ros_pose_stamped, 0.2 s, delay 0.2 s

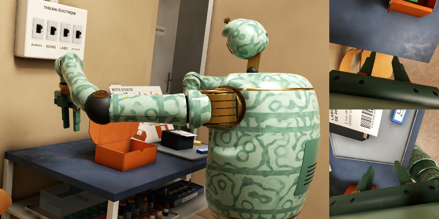R 445 -274 1008, 1 0 -100, -95 -32 -1, 49. L 588 272 1042, 0 -16 -99, -100 1 0, 40. Base. Camera -373 1201 1317, 53 -84 -14, -83 -55 12
right_pose: {position: {x: 0.4449, y: -0.2742, z: 1.0076}, orientation: {x: -0.811, y: 0.585, z: -0.002, w: 0.003}}
right_gripper: {position: 0.0490}
left_pose: {position: {x: 0.5880, y: 0.2723, z: 1.0415}, orientation: {x: 0.700, y: -0.709, z: 0.060, w: 0.057}}
left_gripper: {position: 0.0399}
base: {forward: 0.0000, left: 0.0000, turn_left: 0.000}

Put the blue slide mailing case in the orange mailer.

right_pose: {position: {x: 0.4127, y: -0.3987, z: 1.0016}, orientation: {x: -0.652, y: 0.758, z: 0.000, w: -0.004}}
left_pose: {position: {x: 0.5879, y: 0.2720, z: 1.0417}, orientation: {x: 0.701, y: -0.709, z: 0.059, w: 0.056}}
base: {forward: -0.0001, left: 0.0000, turn_left: 0.000}
